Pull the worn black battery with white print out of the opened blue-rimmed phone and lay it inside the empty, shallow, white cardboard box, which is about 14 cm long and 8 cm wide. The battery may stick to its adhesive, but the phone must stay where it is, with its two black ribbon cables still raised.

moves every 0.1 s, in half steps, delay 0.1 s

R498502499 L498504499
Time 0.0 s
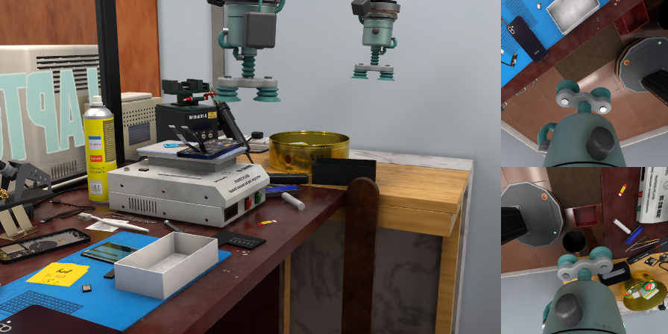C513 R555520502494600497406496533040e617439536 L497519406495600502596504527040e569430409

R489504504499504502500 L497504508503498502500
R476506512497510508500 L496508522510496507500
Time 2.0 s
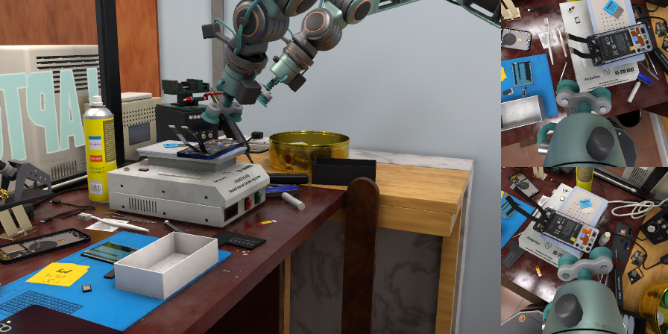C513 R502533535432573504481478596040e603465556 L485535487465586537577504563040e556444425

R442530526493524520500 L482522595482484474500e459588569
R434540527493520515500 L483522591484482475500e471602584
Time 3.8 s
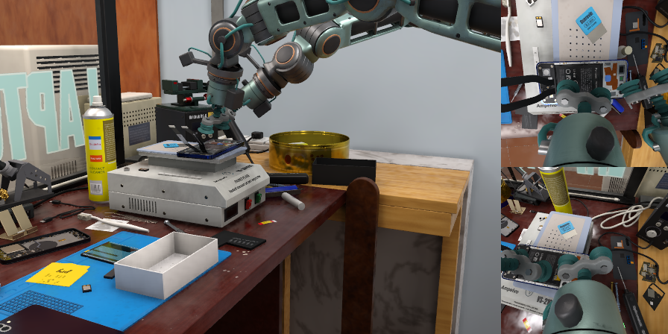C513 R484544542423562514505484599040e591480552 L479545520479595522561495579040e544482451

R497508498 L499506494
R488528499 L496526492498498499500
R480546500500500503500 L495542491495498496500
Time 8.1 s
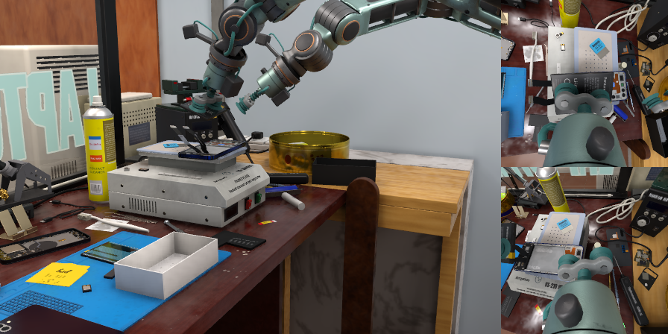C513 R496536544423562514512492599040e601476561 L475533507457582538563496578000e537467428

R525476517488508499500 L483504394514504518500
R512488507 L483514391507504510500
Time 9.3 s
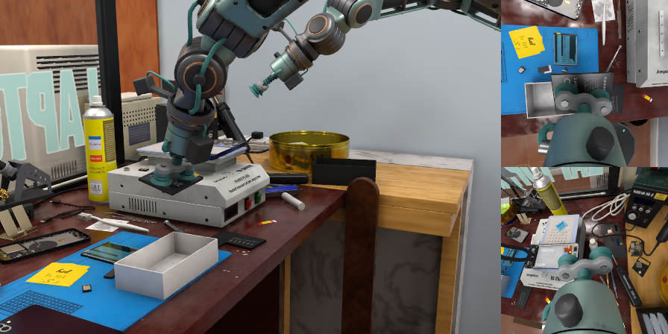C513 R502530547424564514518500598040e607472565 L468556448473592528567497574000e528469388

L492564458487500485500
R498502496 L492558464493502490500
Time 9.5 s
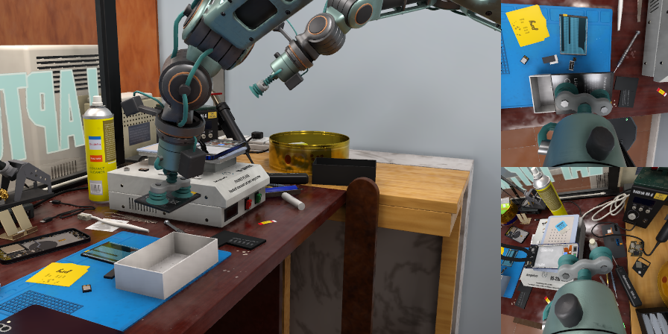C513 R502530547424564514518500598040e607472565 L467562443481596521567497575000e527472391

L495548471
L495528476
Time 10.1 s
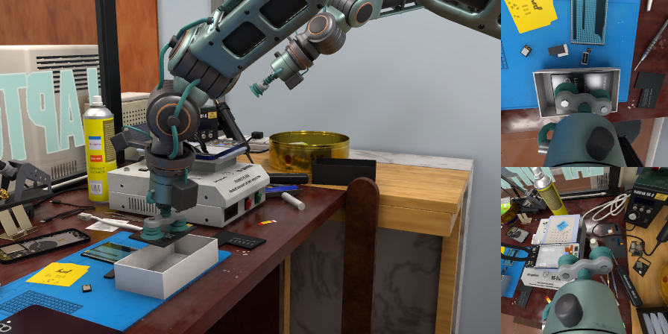C513 R502530546424564514518500598040e607471563 L466571437486597518567496574000e525477389

R496506505
R496506502 L496502502502500501500
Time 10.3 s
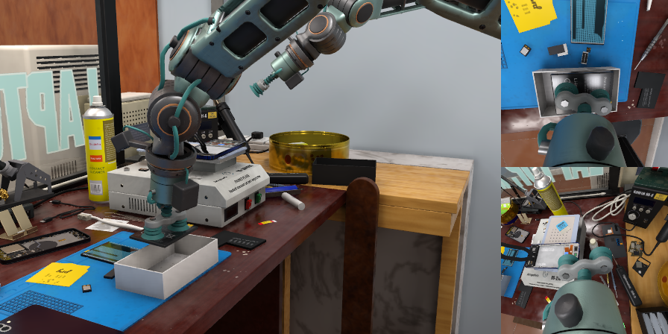C513 R502530547424564514518500598040e607471564 L467571438486597518567496574000e525477390

R496504499
R497504498
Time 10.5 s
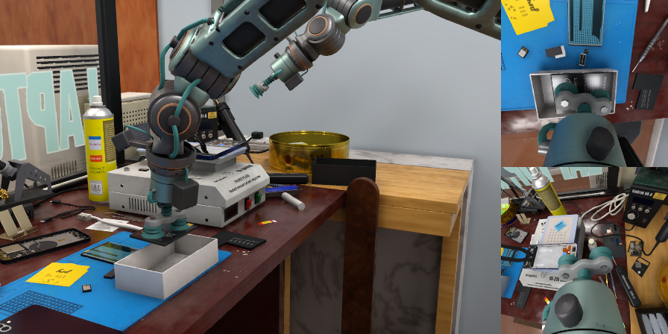C513 R502531548424564513518500598040e607471564 L466571439486598517567497574000e524477390

hold
hold
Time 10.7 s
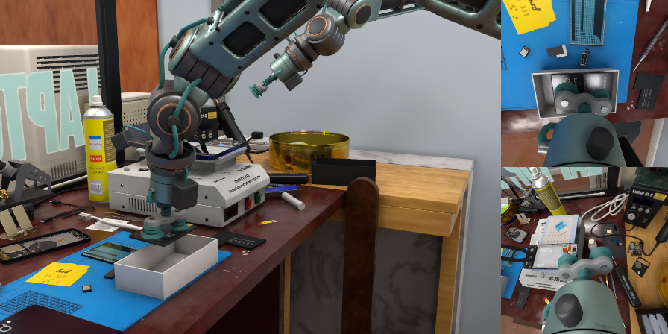C513 R501531548424564514518500598040e607471564 L466571438486597517567496574000e525477389

hold
hold
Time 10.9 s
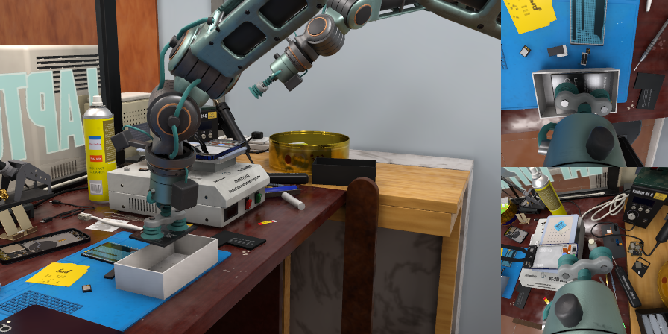C513 R501531548424564514518500598040e607471564 L466571438486597517567496574000e525477389

L505504486
L511506476
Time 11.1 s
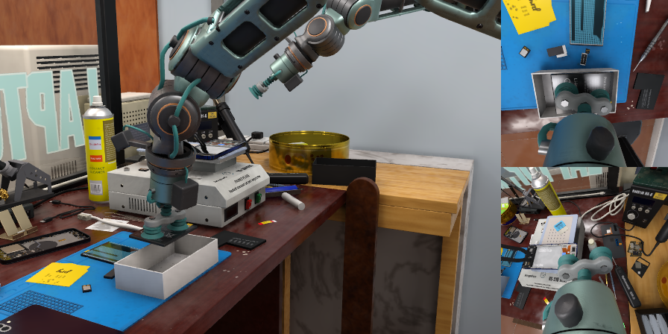C513 R501531548424564514518500598040e607471564 L466571438486597517567496574000e525477389

L509516482
L503530492
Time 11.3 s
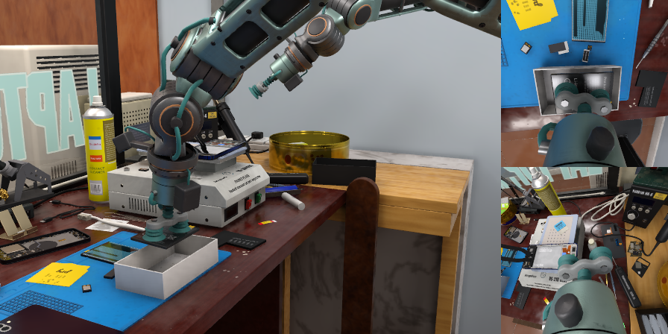C513 R501531548424564514518500598040e607471564 L468572436486597517567497574000e525476387

L498544499
L497550500
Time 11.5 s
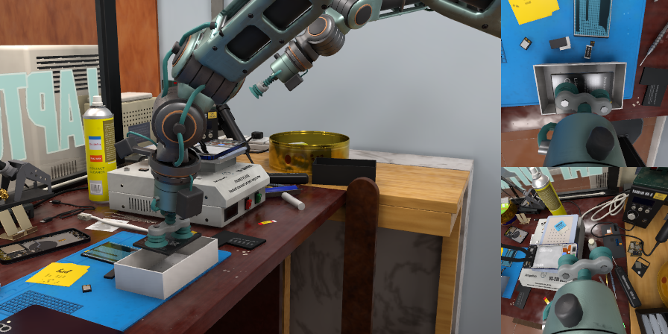C513 R502531548424564514518500598040e607471564 L468574435486597517567496574000e524478386

R497502498 L497546500
L498538499
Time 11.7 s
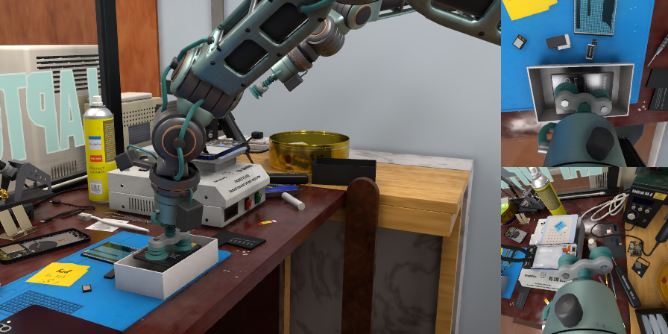C513 R501531548424564514518500598040e607471564 L468579435486598517567496574000e523481387

L498532499
R498502499 L498524499500500500530
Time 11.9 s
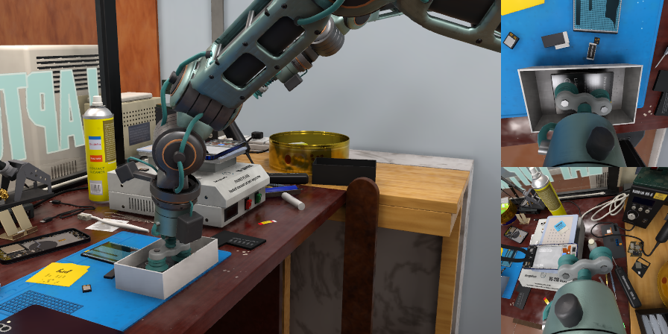C513 R501531548424564514518500598040e607471564 L468583435486598517567496574000e522483388

L498516499
hold
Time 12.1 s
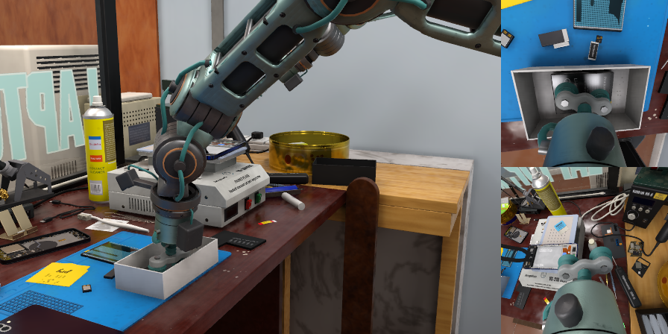C513 R501531548424564514518500598040e607471564 L468585435486598517567497574000e522485389

hold
hold
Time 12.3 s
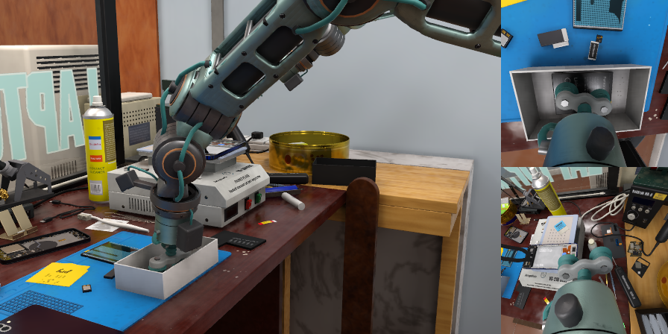C513 R502531548424564514518500598040e607471564 L468586435487598517567497574040e522485389

L500504497502500501500
hold
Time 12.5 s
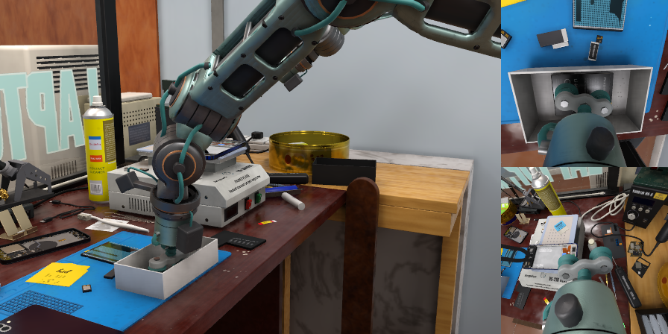C513 R501531548424564514518500598040e607471564 L468586435486598517567497574040e522485389

hold
hold
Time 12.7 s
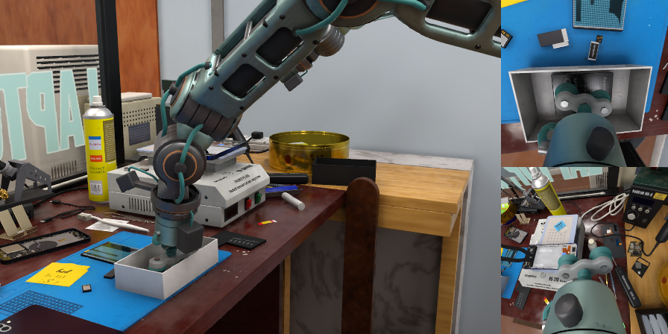C513 R501531548424564514518500598040e607471564 L468586435486597517567497574040e522485388

L501486498502500501500
L504464495504500505500e514458495
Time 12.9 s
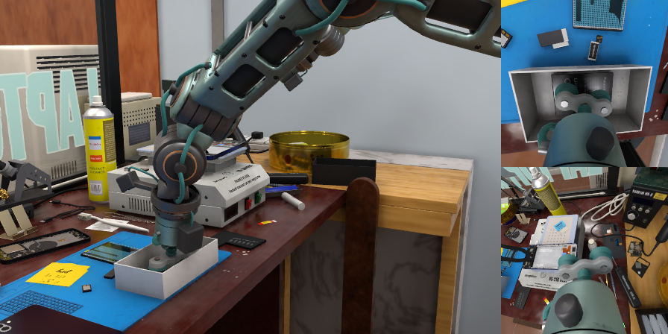C513 R501531548424564514518500598040e607471564 L468586435486597517567497574040e522485388

L508438493505500509500
L510422490507500510500
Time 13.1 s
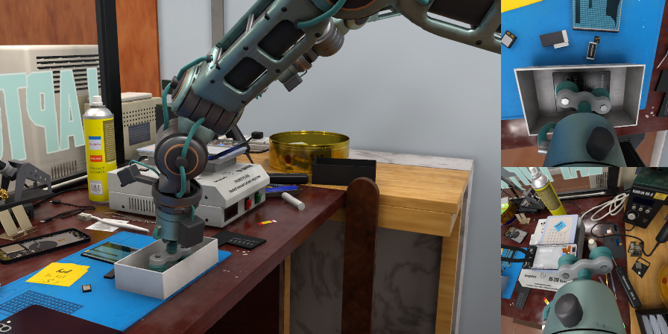C513 R501531548424564514518500598040e607471564 L468582435484597518567497574040e523482387

L511432489513500520500
L510452490516500528500
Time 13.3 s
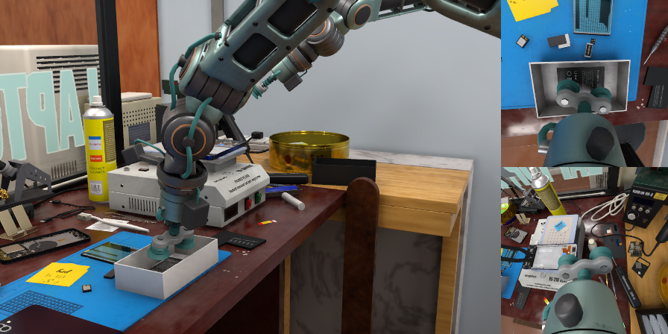C513 R501531548424564514518500598040e607471564 L470574434480596521567498574040e526476382

L513464490520500530500
L513464490521500531500
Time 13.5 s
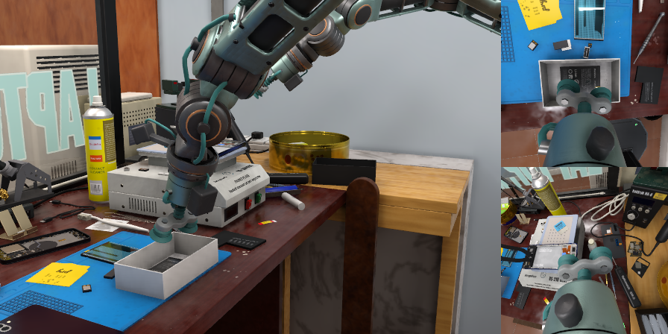C513 R501531548424564514518500598040e607471564 L471568433471592526567501574040e529472375

L514466488521500531500
L513466490520500530500
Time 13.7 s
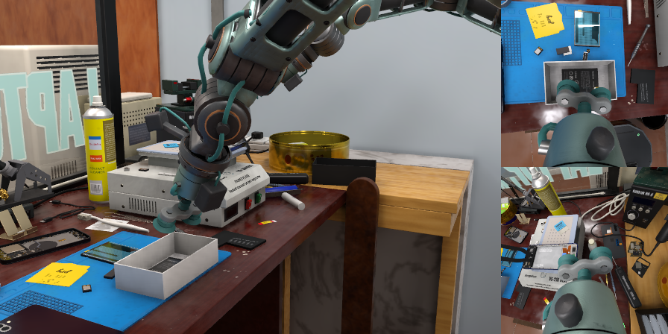C513 R501531548424564514518500598040e607471564 L473564432461586533567503574040e531471367

L510472490516500525500
L509480492511500519500
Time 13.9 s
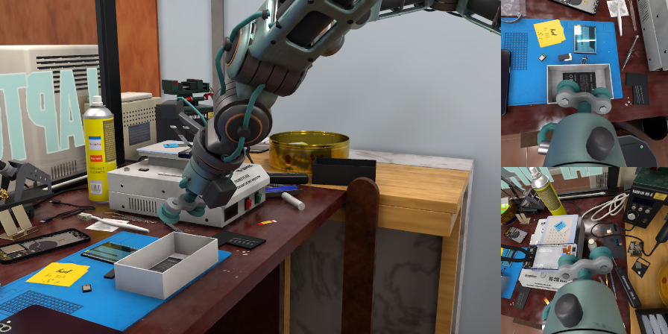C513 R501531548424564514518500598040e607471564 L474560431451578539567505574040e534472359

L504492495507500510500
hold
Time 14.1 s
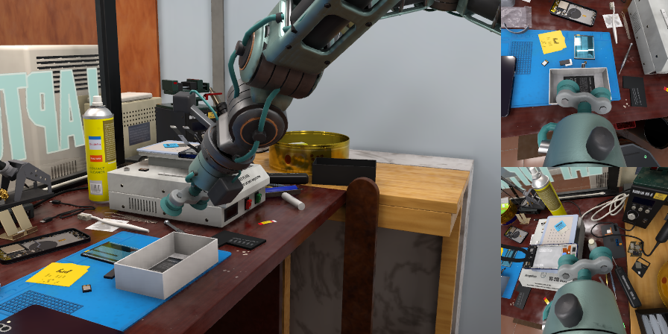C513 R501531548424564514518500598040e607471564 L475558431446573542566507574040e536473354

L498504499
hold
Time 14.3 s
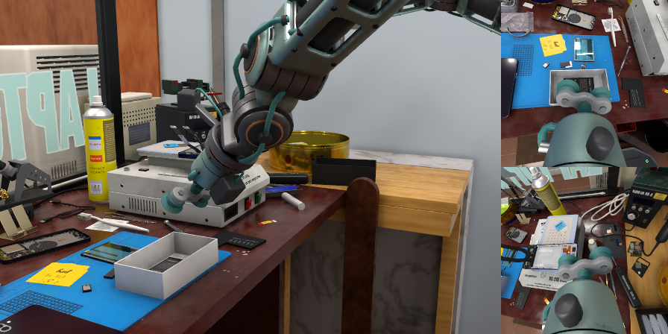C513 R501531548424564514518500598040e607471564 L476557430444571543566507575040e537474353

hold
hold
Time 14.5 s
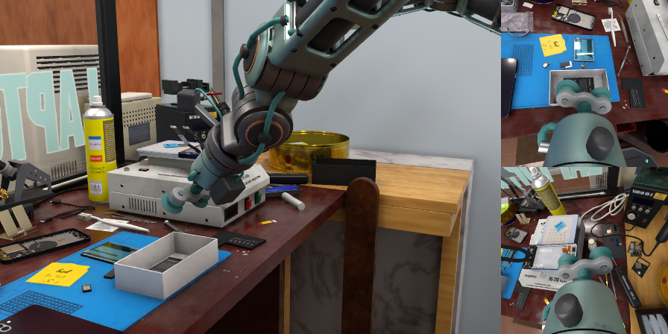C513 R501531548424564514518500598040e607471564 L476557431444571543566507575040e537474353

L498504499
hold
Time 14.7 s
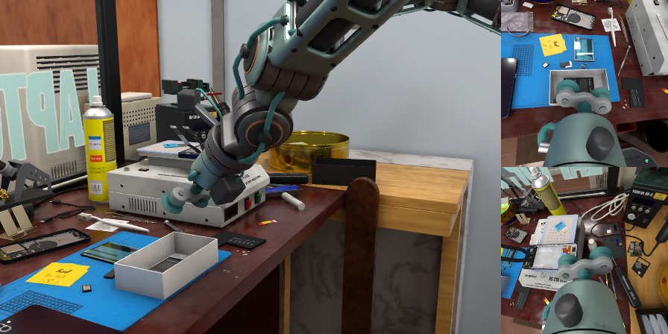C513 R501531548424564514518500598040e607471564 L476557430444571543566507575040e537474353

hold
L498504499
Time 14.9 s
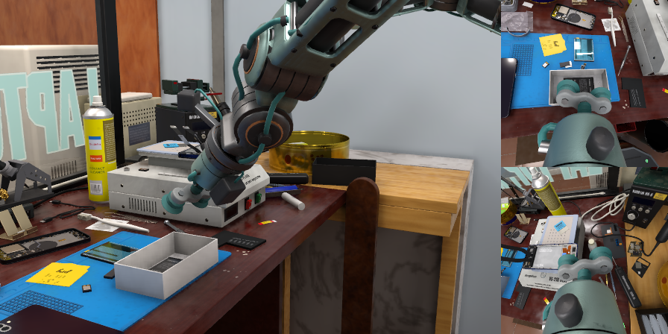C513 R501531548424564514518500598040e607471564 L476557431444571543566507575040e537474353

hold
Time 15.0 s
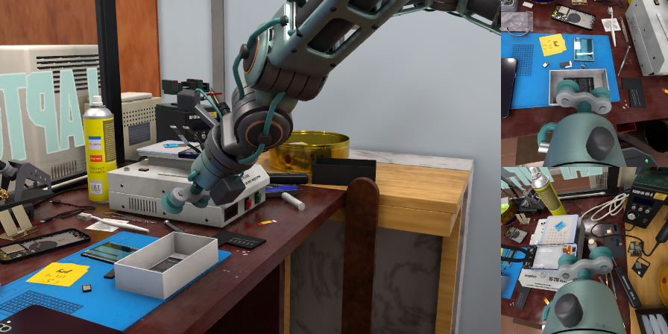C513 R501531548424564514518500598040e607471564 L476557431444571543566507575040e537474353

hold
hold
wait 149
done
